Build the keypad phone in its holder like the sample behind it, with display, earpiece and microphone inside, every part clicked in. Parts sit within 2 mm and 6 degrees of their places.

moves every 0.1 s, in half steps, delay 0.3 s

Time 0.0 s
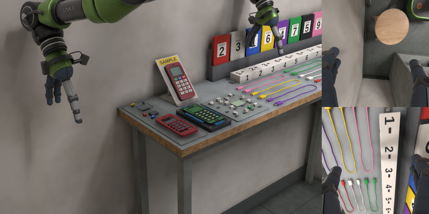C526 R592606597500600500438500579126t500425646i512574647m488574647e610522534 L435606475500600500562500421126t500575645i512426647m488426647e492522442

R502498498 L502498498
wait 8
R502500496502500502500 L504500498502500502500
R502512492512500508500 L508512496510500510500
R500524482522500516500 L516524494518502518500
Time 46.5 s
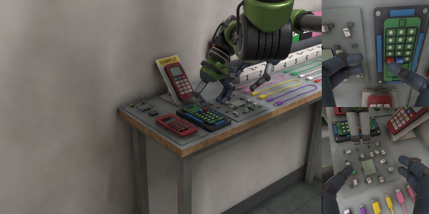C526 R565616544430569485463482591085t500449646i512550646m488550646e639557495 L537629523500600500412500453040t500529629i512472630m488472630e552555447

L500510500
L500518498t500501501
L502526498t500501502
hold
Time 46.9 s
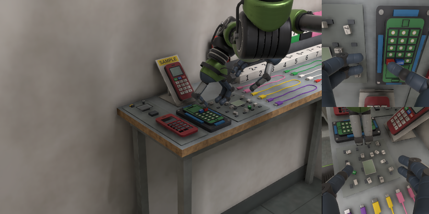C526 R565616544430569485463482591085t500449646i512550646m488550646e639557495 L536630524499600499416499446039t500528628i512472630m488472630e552555449

L502522496t500502504
Lt500502505
hold
Lt500503506
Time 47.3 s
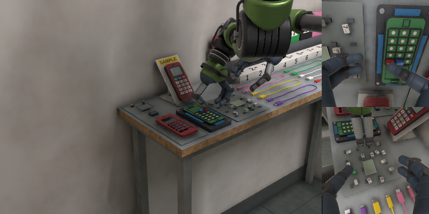C526 R565616543430569485463482591085t500449646i512550646m488550646e639557495 L536631524498600499416498446039t500528627i512472630m488472630e552554450

L502518498
L502502498t500504506
L502484496t500504506
L500476496t500504505
L496474494t500503503
L496478494t500499498
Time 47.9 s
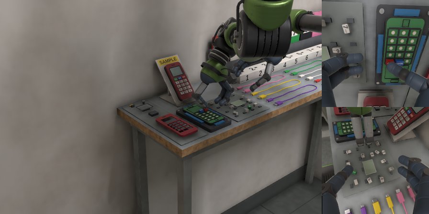C526 R565616543430569485463482591085t500449646i512550646m488550646e639557495 L536630524498600499416497446039t500528629i512472630m488472630e552554450

Lt500498496
hold
Lt500499498
hold
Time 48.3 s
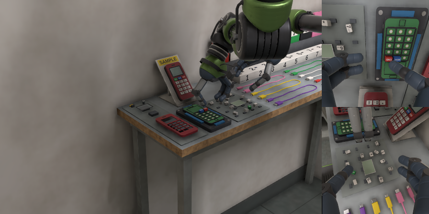C526 R565616544430569485463482591085t500449646i512550646m488550646e639557495 L536627523500600499416499446042t500532633i512472630m488472630e552555448

hold
hold
L500490498
L500482498
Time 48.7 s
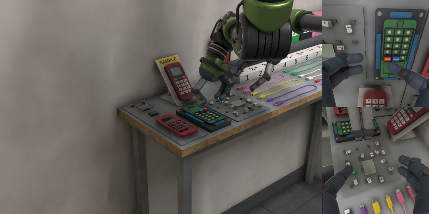C526 R565616544430569485463482591085t500449646i512550646m488550646e639557495 L536626523500600499416500446040t500529629i512472630m488472630e552555448

L500478498
L500482498
L500488498
hold
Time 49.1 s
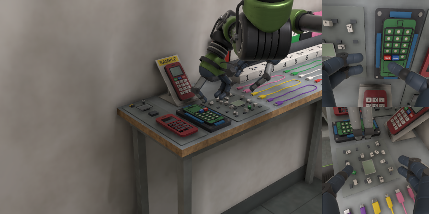C526 R565616544430569485463482591085t500449646i512550646m488550646e639557494 L536625523500600500416500446040t500529629i512472630m488472630e552555448

hold
hold
Li500500501
Lt500506506i500495506m500494506
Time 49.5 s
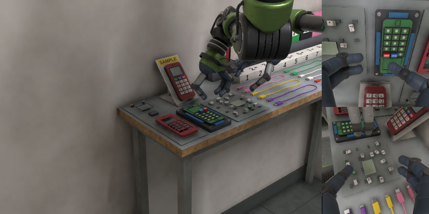C526 R565616544430569485463482591085t500449646i512550646m488550646e639557494 L536623523500600500416500446040t500529629i512472630m488472630e552555447

Lt500520514i500481514m500480514
Lt500535516i500465515m500465516
Lt500535510i500462509m500463509
Lt500522503
Lt500512499m500489499
hold
